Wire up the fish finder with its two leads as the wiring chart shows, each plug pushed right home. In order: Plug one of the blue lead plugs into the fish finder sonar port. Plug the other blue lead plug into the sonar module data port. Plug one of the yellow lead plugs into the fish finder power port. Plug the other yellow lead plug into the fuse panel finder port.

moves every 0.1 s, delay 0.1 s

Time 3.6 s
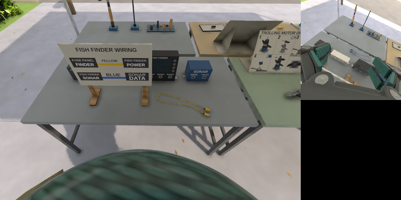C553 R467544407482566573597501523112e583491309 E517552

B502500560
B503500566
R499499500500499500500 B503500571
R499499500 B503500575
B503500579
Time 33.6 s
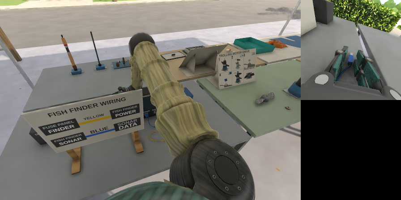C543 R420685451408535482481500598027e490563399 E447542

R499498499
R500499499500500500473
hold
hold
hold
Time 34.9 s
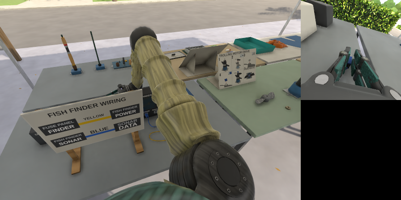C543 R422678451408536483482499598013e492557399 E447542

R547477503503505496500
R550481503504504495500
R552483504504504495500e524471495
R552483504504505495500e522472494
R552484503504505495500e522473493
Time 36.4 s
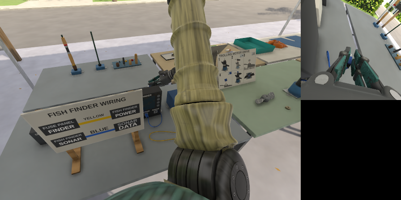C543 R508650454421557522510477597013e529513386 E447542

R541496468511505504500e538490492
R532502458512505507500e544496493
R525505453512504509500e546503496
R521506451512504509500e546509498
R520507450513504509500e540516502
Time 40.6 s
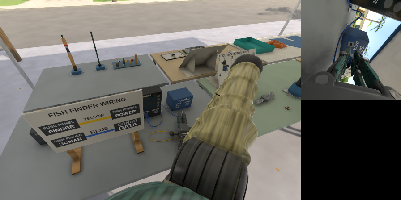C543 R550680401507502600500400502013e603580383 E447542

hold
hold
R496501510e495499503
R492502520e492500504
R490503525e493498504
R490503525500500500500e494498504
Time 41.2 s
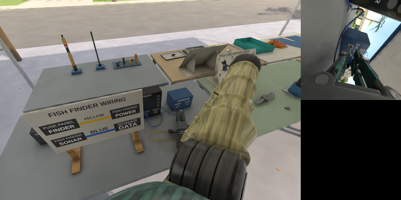C543 R548681408507502600499400502013e601579384 E447542

R492502520e494498504
R494500514e496496503
R496499509
R497499506
R498499505
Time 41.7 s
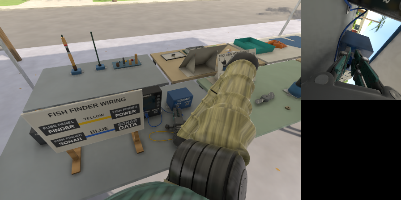C543 R545681416507502600500400502013e599578385 E447542

R498499504
hold
hold
R499500505
R498499506
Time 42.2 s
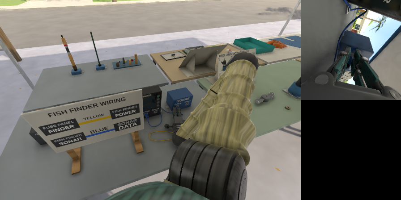C543 R545681417508502600500400502013e599578386 E447542

hold
hold
R500500502
R501499498
R502499498
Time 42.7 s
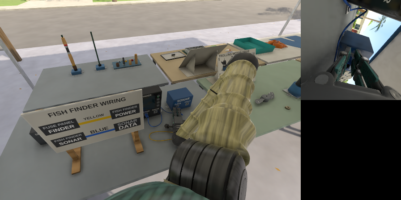C543 R545681416508502600500400502013e599578385 E447542

R503499499
R502499501
R499500503
R498500504
R499499504
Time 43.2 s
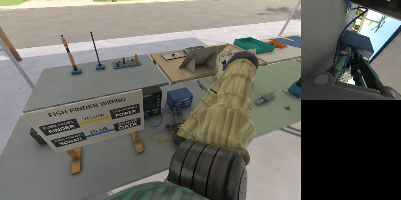C543 R545681417507502600500400502013e599578385 E447542

R499499503
hold
hold
R500499504
R499499507
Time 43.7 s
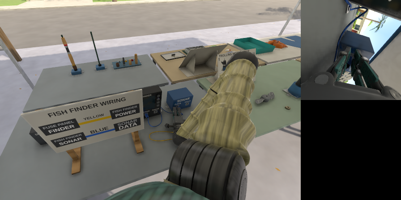C543 R545681417507502600500400502013e599578386 E447542

R499499509
R499499509
R499499510
R499499511
hold
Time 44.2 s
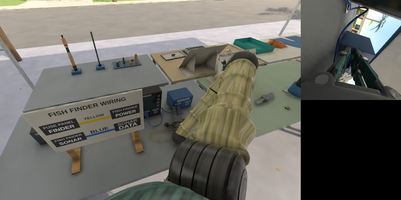C543 R545681420508502600500400502013e598577386 E447542

hold
R501499504
R502499502
R503499500
R503499498
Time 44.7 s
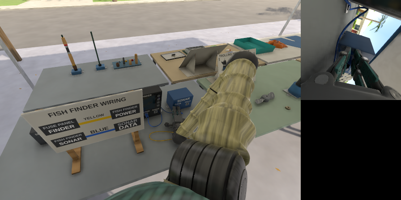C543 R545681419507502600500400502013e598577386 E447542

hold
hold
R501499500500502499513
R500499499
R497495491500501500500
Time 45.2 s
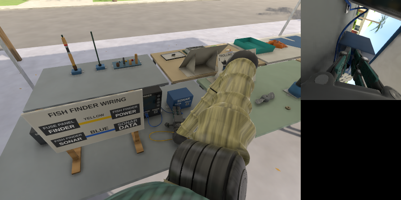C543 R545681419507502600499400502024e598577386 E447542

R494490481499500501508
R497483477495498505500
R503478478490496509504
R509476484487496511500
R513477490486496511505
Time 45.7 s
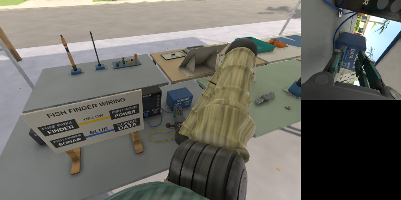C543 R545673409501516599510402516036e588558387 E447542

R514477493486496512500
R515477494486496512506
R516478494486496512500e462436488
R516479495486496512505e451443490
R516480496486496512500e441450493
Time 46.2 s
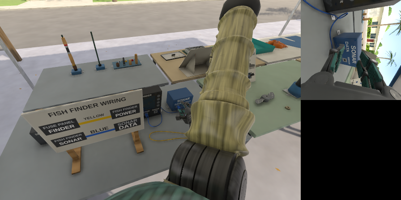C543 R553662407488537592527412539050e574528386 E447542

R516480496486495511505e446457491
R515479495486495511500e450465490
R515478494486496512500e460470488
R514478494485496512500
R515479495486495511500
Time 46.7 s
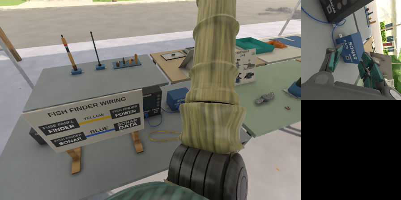C543 R562650403468556576542436565057e546504378 E447542

R515480495487495510500e485484490
R513483495489496509500e478495500
R508488497492497507500e484499501
R504493498495498505500e494499499
R503496499e499498499
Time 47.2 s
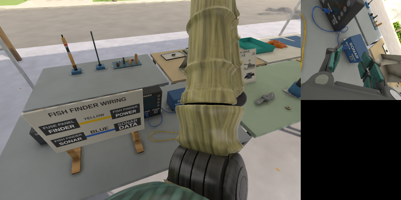C543 R568642401455563564545454577057e539499376 E447542

R501498499499500501500
hold
hold
hold
hold
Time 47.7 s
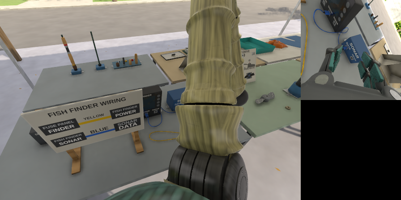C543 R568642401454563562545456578057e538499375 E447542

R500499499
hold
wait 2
B500500496
B500500489
B500500480
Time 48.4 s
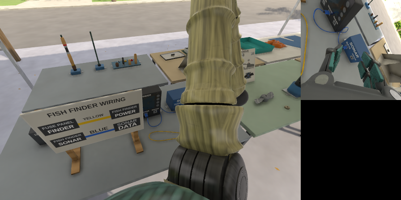C543 R568642401454563562545456578057e539499375 E447542

B500500472
R501499499 B500500464
R501499499 B500500457
B500500450
R501500499 B500500443
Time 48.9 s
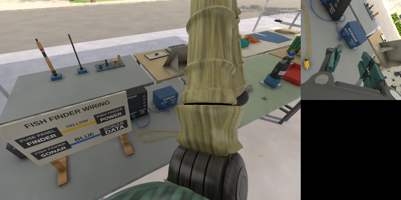C543 R569642401454563562545456578057e536499376 E447542

B500500437
B501500432
R500499499 B501500428
B500500424
B500500421
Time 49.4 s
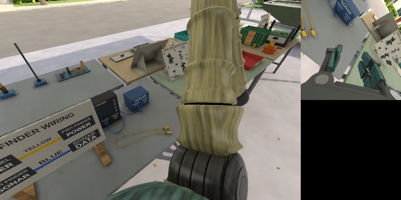C543 R569642401454563562545456578057e535499376 E447542

R501499499 B500500418
B500500417
B500500416
B501500417
B501500418
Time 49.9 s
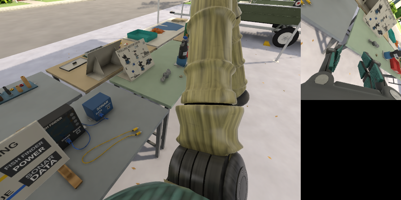C543 R569642401454563562545456578057e539499376 E447542

B500500420
B500500422
B500500426
B500500430
B500500436
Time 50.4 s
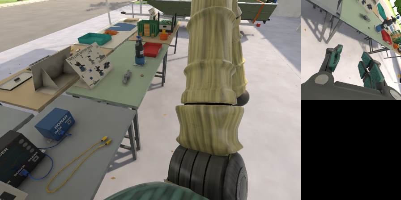C543 R569642401454563562545456578057e539499376 E447542

B501500441
B501500448
R498500500 B500500454
B500500462
R499499499 B500500469
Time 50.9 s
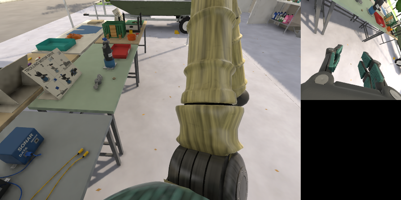C543 R569642401454563562545456578057e539499376 E447542

R498499500 B500500477
B500500486
R498499500 B500500493
B494500491
B482501479
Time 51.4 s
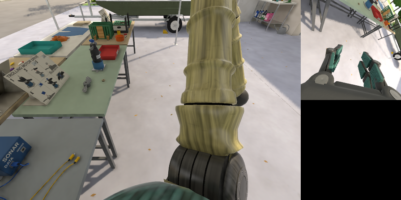C543 R568642401454563562545456578057e538499375 E447542

R504499497 B469501463
B457502451
B449503441
R501499498 B445503435
B444503435
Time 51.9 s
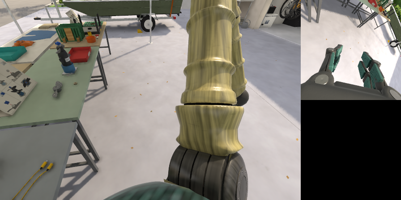C543 R568642400454564562545456578057e532499377 E447542

B447503438
B454502445
R496498498 B465502459
R494498499 B478501474
B489501493
